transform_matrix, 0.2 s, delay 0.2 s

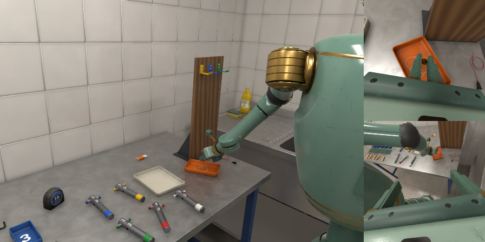R 344 -41 1330, 0 83 -56, 99 -8 -11, 110. L 451 472 918, 54 52 -66, 69 -72 0, 13. Camera -765 397 1509, 94 15 -32, 17 -98 4
right matrix: 0.132 0.991 0.001 0.344 0.557 -0.075 0.827 -0.041 0.820 -0.109 -0.562 1.330; gripper: 0.110
left matrix: 0.476 0.694 0.540 0.451 0.462 -0.720 0.518 0.472 0.748 0.003 -0.663 0.918; gripper: 0.013

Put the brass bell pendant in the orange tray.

right matrix: 0.132 0.991 0.001 0.344 0.557 -0.075 0.827 -0.041 0.820 -0.108 -0.562 1.330
left matrix: 0.476 0.694 0.540 0.453 0.462 -0.720 0.518 0.474 0.748 0.002 -0.663 0.899; gripper: 0.006
